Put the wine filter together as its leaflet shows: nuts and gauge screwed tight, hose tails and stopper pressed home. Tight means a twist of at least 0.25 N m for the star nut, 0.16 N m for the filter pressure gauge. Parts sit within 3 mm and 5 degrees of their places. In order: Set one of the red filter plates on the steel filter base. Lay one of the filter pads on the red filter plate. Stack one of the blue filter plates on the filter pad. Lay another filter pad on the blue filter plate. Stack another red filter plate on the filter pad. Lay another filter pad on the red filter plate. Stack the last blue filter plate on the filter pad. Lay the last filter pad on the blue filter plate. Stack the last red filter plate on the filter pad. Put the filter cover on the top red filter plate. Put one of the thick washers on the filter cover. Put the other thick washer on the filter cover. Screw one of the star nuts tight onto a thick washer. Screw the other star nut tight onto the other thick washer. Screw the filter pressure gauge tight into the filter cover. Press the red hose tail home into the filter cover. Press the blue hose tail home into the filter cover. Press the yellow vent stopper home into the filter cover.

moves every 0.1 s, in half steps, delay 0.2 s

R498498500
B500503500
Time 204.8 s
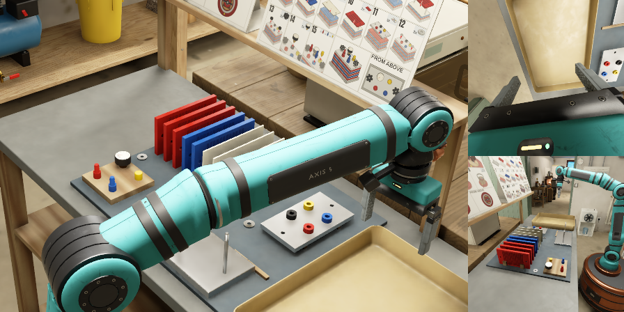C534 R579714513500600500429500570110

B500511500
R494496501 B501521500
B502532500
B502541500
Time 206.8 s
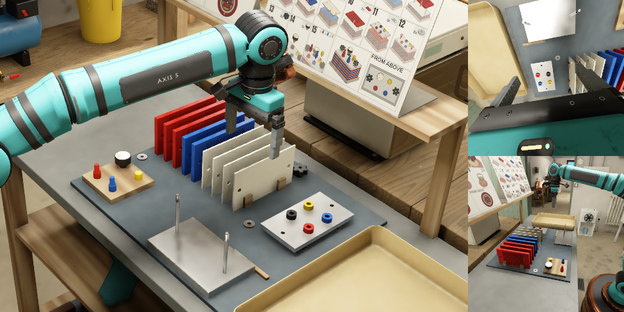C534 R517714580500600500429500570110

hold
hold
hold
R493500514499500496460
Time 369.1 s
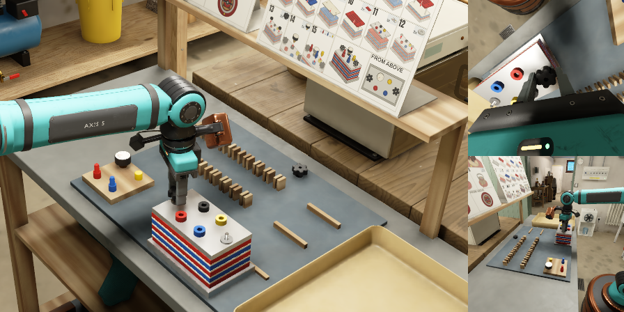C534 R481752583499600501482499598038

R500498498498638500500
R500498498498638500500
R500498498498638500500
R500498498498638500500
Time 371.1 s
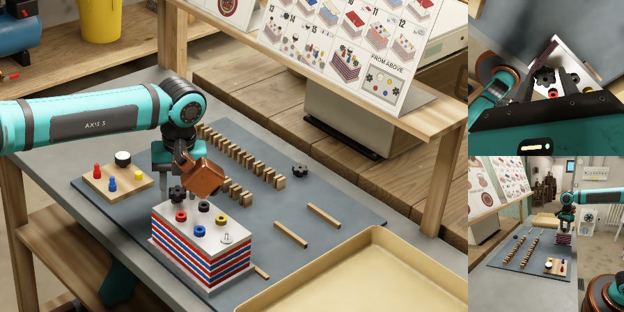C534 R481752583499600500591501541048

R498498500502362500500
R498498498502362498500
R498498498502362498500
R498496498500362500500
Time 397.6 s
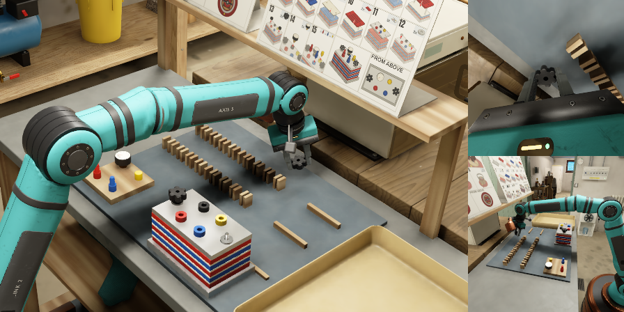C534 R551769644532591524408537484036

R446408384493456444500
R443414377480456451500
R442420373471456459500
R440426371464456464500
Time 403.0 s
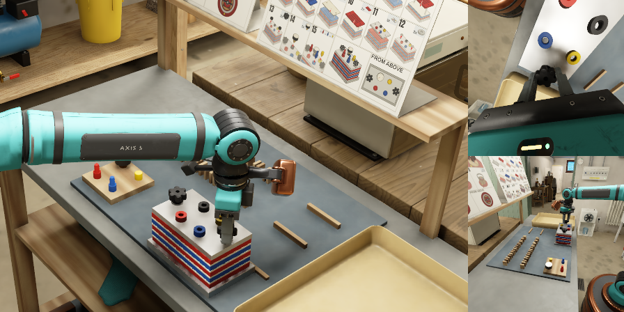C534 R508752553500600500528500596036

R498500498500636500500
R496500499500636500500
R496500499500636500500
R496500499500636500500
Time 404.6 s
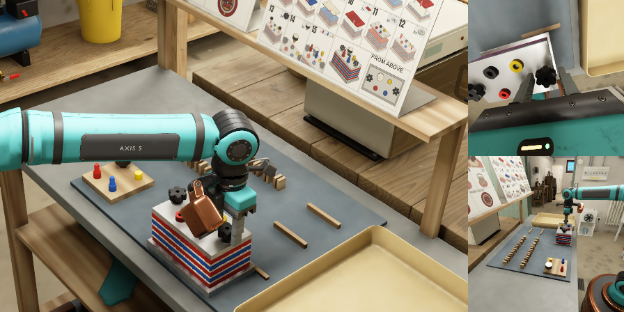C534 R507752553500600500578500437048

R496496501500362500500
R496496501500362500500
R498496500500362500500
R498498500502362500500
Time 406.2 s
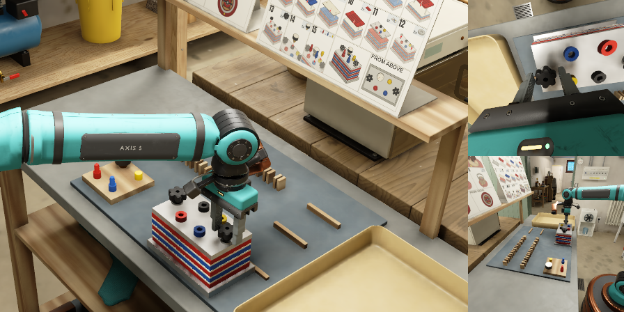C534 R507752553500600500416500555048

R498496500500360500500
R498498500500362500500
R498498500500362500500
R498498500500362500500
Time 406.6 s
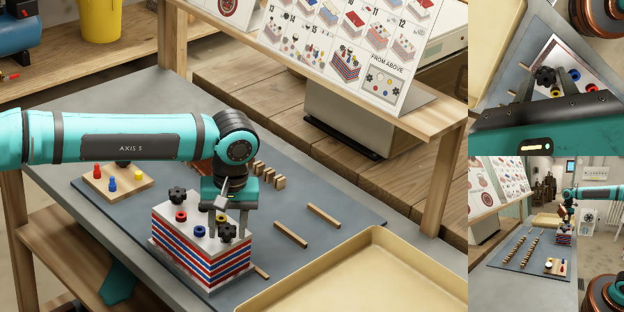C534 R508752553500600500403500476048

R498498500500370500500
R498498500500408500500
R498498498498450500500
hold
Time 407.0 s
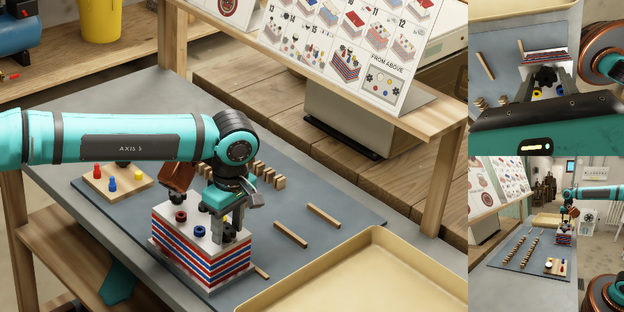C534 R508752553500600501448500415048

hold
hold
hold
R498496500500546500482
R498498500500590500500
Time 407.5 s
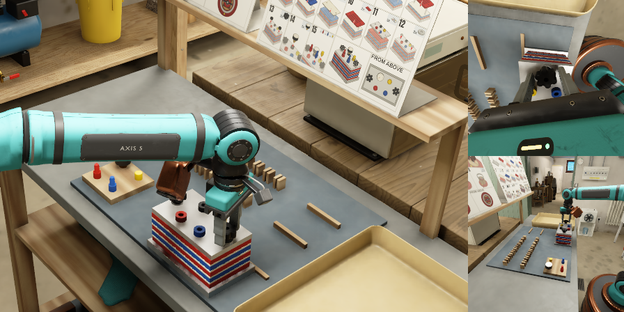C534 R508752553500600500451500413048

R498498500500624500500
R498498500500636500500
R498498500500638500500
R498498500500638500500
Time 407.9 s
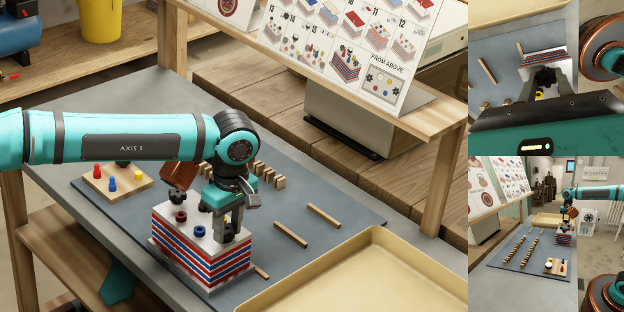C534 R508752553499600500415499447036

R498498500500638500490
R498498500500638498500
R498498500500640498500
R498498500500640498500
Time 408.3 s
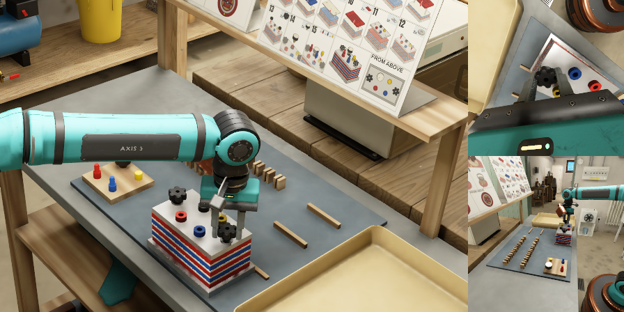C534 R508752553499600500403499525036

R498498500500638500500
R498498500500638500500
R498498500498638498500
R498498500498638500500
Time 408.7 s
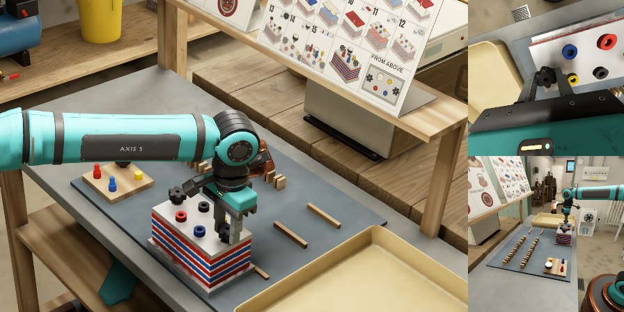C534 R508752553499600501461499592036

R498498500498638500500
R498498500498638500500
R498498500498638500500
R498498500498638500500
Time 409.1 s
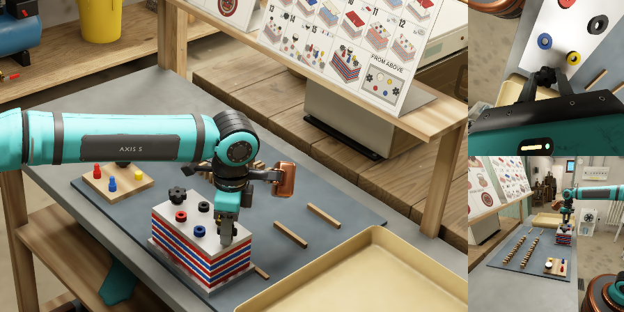C534 R508752553500600501540499592036

R498498500498640500500
R498498500498640502500
R498498500498638502500
R498498500498638502500
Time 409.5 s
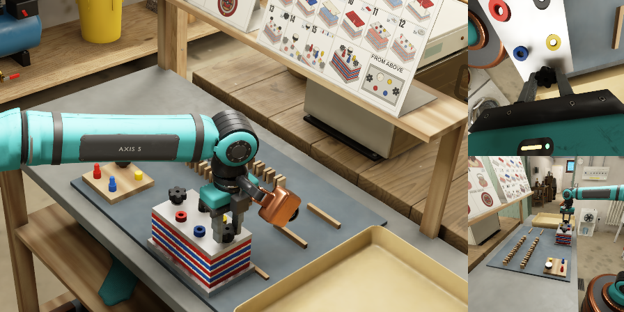C534 R508752553501600500594499534036

R498498500500638502500
R498498500500638502500
R498498500500638502500
R498498500500632502500
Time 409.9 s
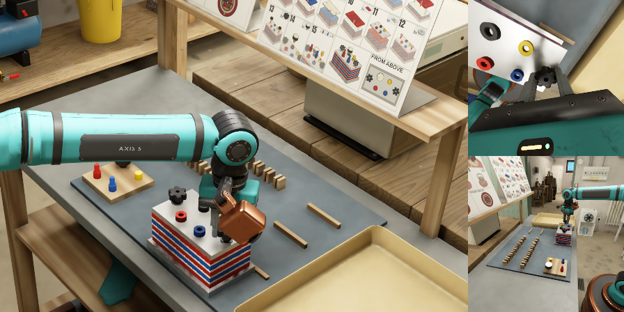C534 R508752553501600500593499464036

R498498500500594502500
R498498500500542502512
R498498500500472502500
R498498500500416502500
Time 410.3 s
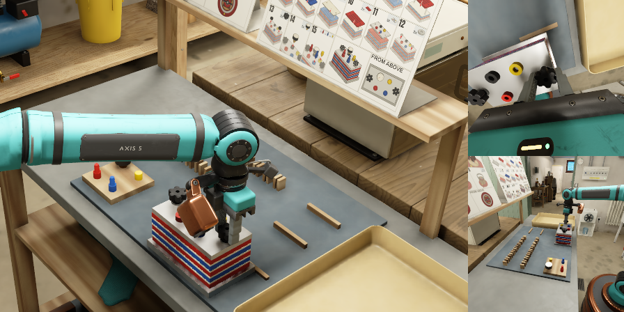C534 R508752553500600499550499413036

R496498499500380500500
R496496499500366500500
R496496501500362500500
R498496500500362500500
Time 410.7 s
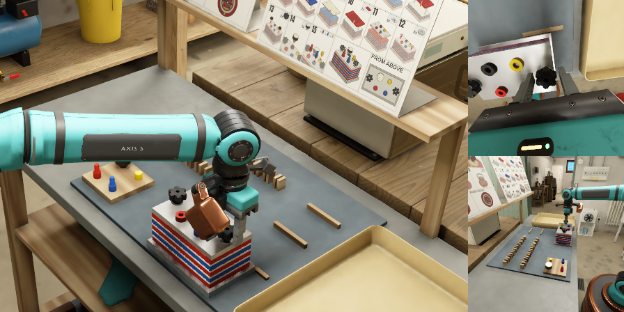C534 R508753553499600500583500445048

R498498500502362500500
R498498498502362500500
R498498498502362500500
R498498500500362498500
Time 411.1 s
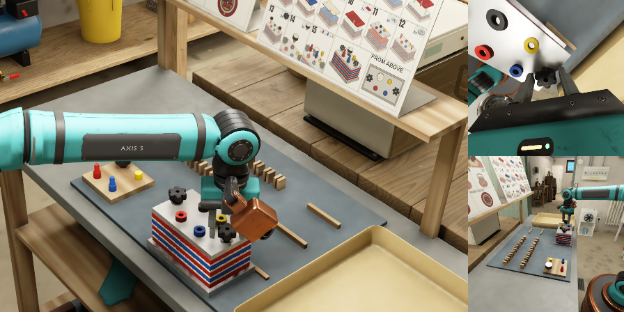C534 R508752553499600500595501532048

R496498501500362498500
R496498501502362500500
R496496499502362500500
R498498498502362500500
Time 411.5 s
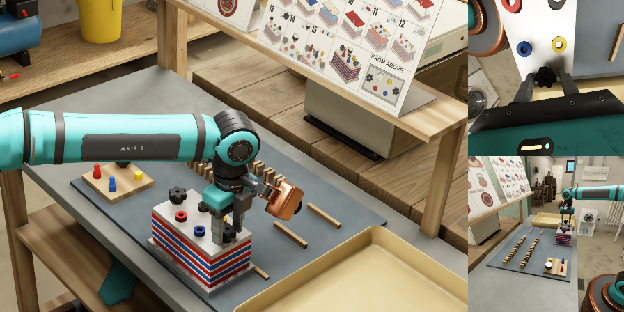C534 R507753553500600500542501591048

R498498498500360500500
R498498500500360500500
R498498500500362500500
R498496500502362500500
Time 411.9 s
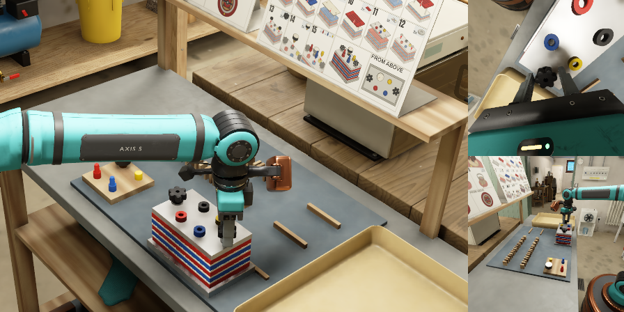C534 R507753553500600500472500596048

R498496498502362500500
R498496498500362500500
R498498500500362500500
R498498500500362502500
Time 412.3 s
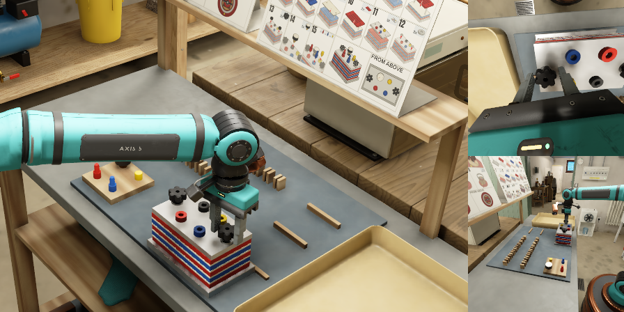C534 R508752553500600500411500545048

R498498500500362502500
R498498498500362500500
R498498500500362500500
R498498500500370500500
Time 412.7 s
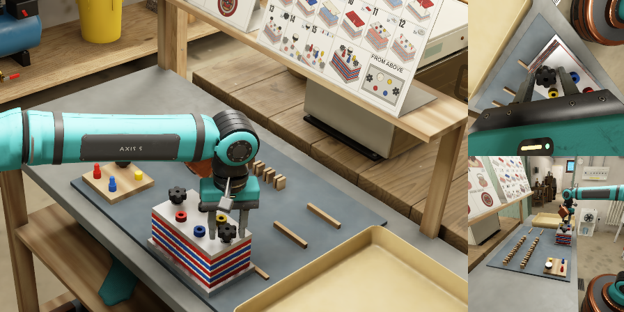C534 R508752553500600500406500467048

R498498500500406500500
hold
hold
R498496498498496500500
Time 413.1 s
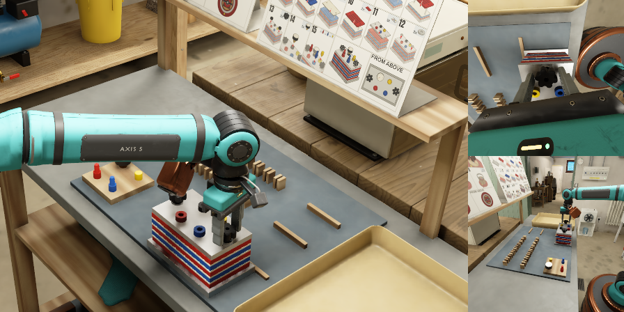C534 R508753553500600500450500414048

hold
hold
R496498501500546500482
R496498501500590500500
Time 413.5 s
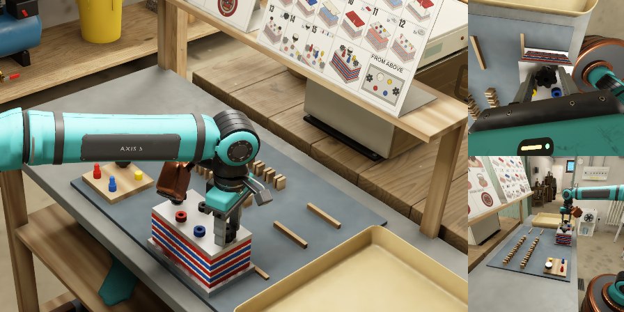C534 R508752553499600500451499413048

R496498501500624500500
R498498500500636500500
R498498500500638500500
R498498500500640498500
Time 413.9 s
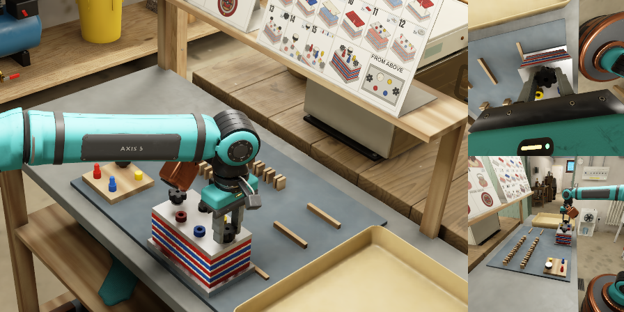C534 R508752553499600500415499447037

R498498500500638498490
R498498500500638498500
R498498500500638498500
R498498500500638498500
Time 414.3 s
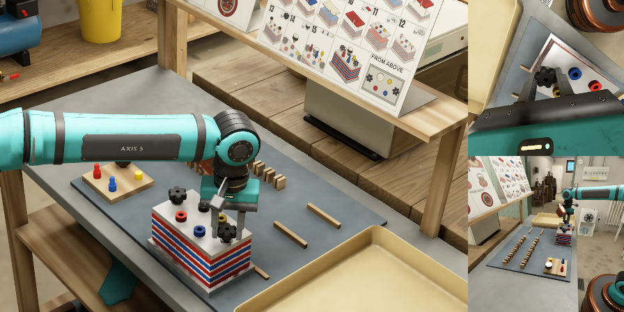C534 R508753553499600500403499525036

R498498500500638498500
R498498500500638498500
R498498500500640498500
R498498500498640498500
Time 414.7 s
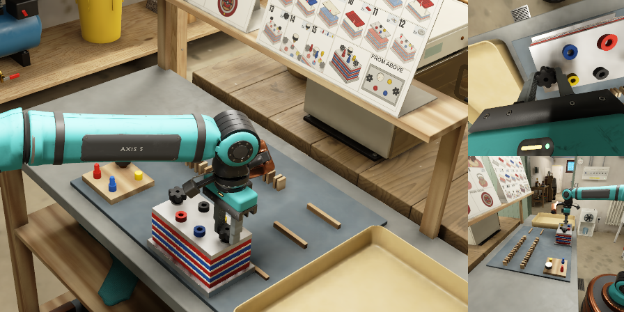C534 R508753553499600500452499587036

R498498500498638498500
R498498500498638500500
R498498500498638500500
R498498500498638500500
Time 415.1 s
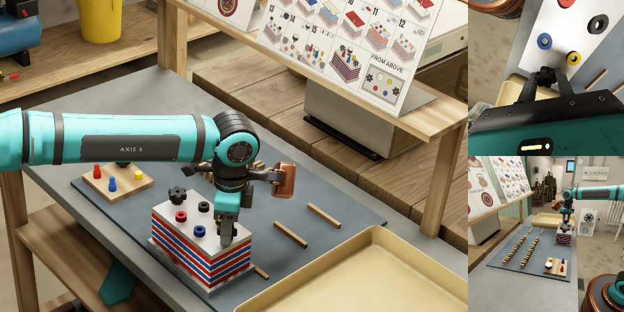C534 R508753553500600501540500592036

R498498500498638500500
R498498500498638500500
R498498500498638500500
R498498500498638500500
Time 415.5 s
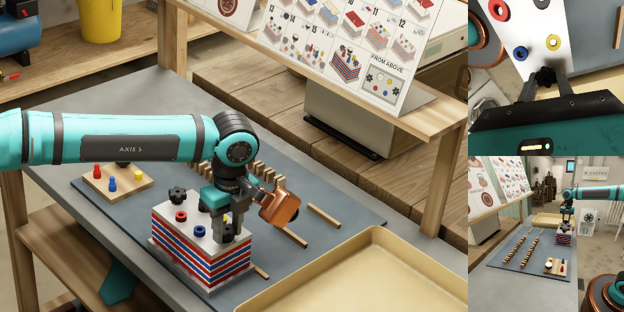C534 R508753553500600500590500543036

R498498500498638500500
R498498500500640500500
R498498500500640500500
R498498500500632500500
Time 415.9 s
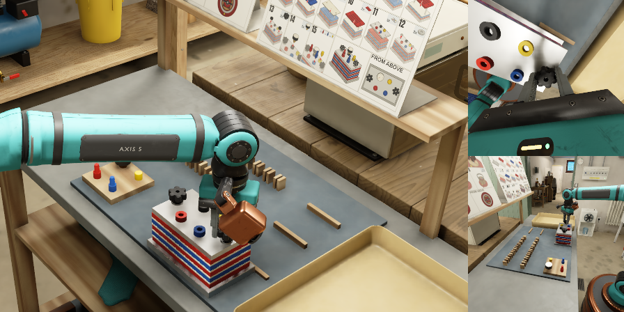C534 R508753553500600500593500464036

R498498500500592502500
R498498500500542502512
R498498500500472500500
R498498500500416500500
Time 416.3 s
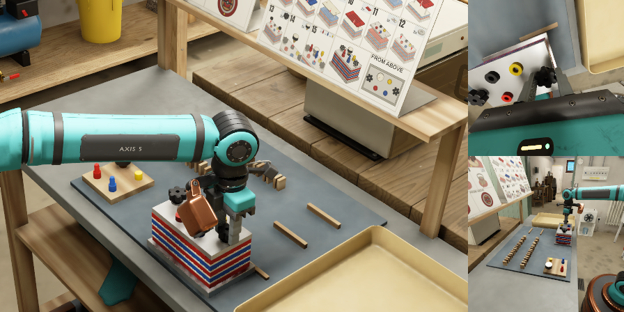C534 R508753553500600500549500413043

R496498499500380500500
R496498499500366500500
R498498500500362500500
R498498500500362500500
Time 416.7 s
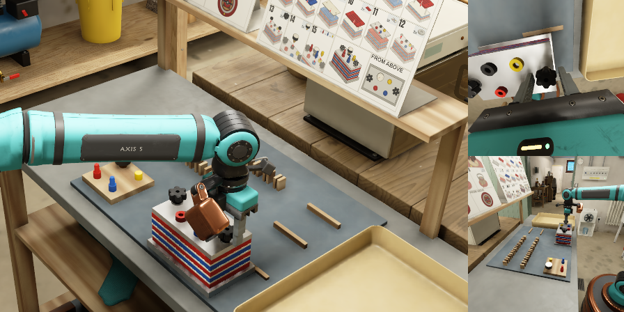C534 R508753553500600500583500445048

R498498500500362500500
R496496499500362500500
R496496499502362500500
R498496500502362500500
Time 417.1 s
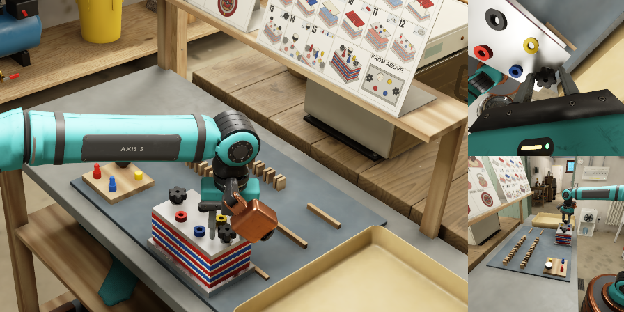C534 R508753553499600500597501522048

R498498500502362500500
R498498500502362498500
R498498498502362498500
R498496498502362500500
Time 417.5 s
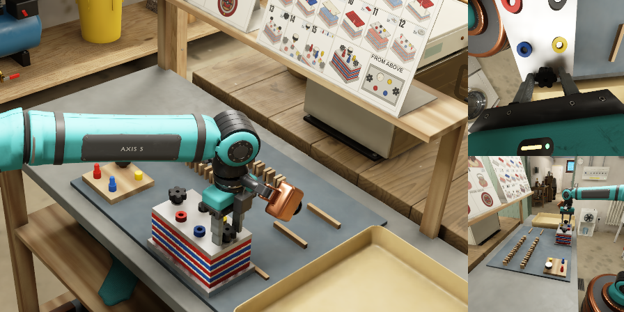C534 R508753553499600500551501586048

R498498498500360500500
R498498500500360500500
R496498501500362500500
R496498501502362500500
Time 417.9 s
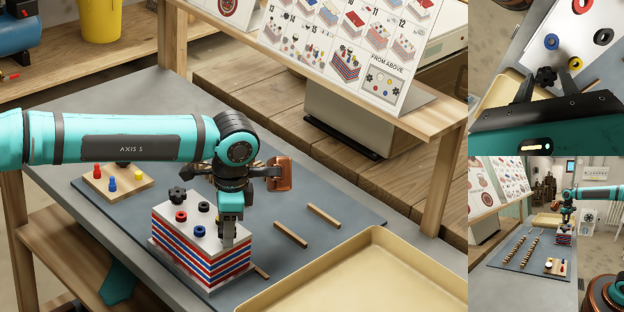C534 R508753553500600500472500596048

R498498500502362500500
R498498498500362500500
R498496498500362500500
R498496500500362500500
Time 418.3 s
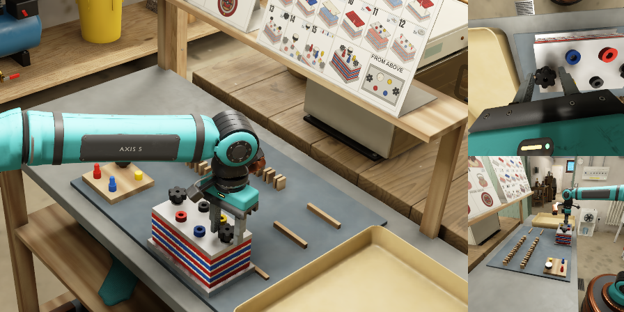C534 R508753553500600500411500545048

R498498500500362502500
R498498500500362502500
R498498498500362500500
R498498498500370500500
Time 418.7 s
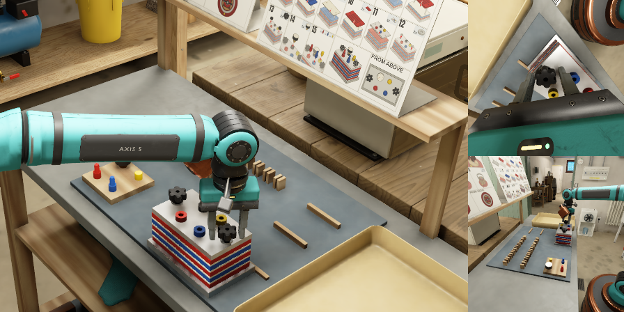C534 R508753553500600500406500466048

R498498498500406500500
R498498500
hold
hold
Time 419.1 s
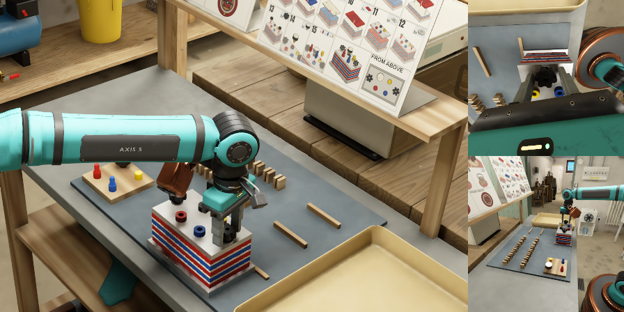C534 R508753553500600500448500415048

hold
hold
R498498500500544500482
R498498500500590500500
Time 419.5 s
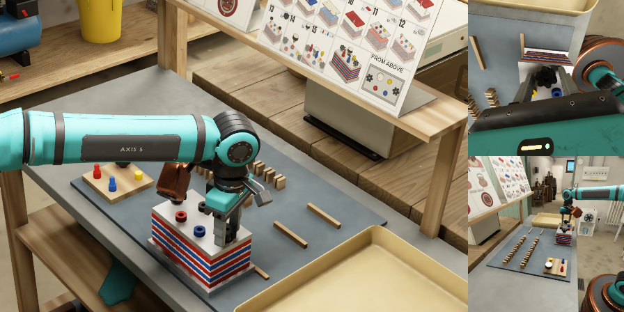C534 R508753553499600500451500413048

R498498500500624500500
R498498500500636500500
R498498500500638500500
R498498500500638500500
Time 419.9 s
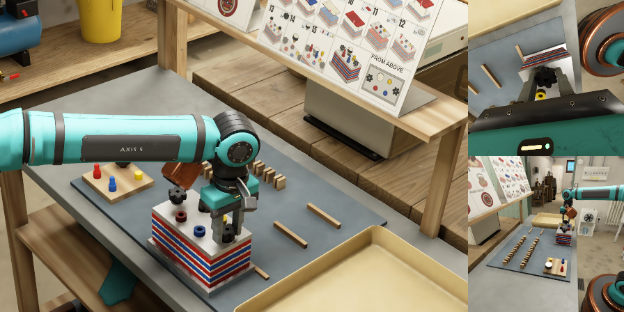C534 R508753553499600500406499465037

R498498500500638500490
R498498500500638500500
R498498500500640500500
R498498498500640498500
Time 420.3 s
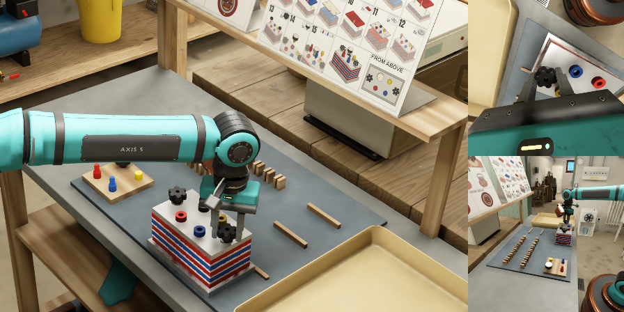C534 R508753553499600500406499535037

R498498498500638498500
R496498499500638498500
R496498501498638500500
R496498501498638500500
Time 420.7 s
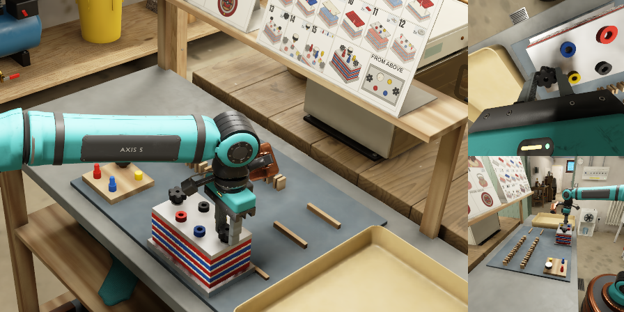C534 R508753553500600501461499592036

R496498501498638500500
R496498501498638500500
R496498501498638500500
R496498501498638500500
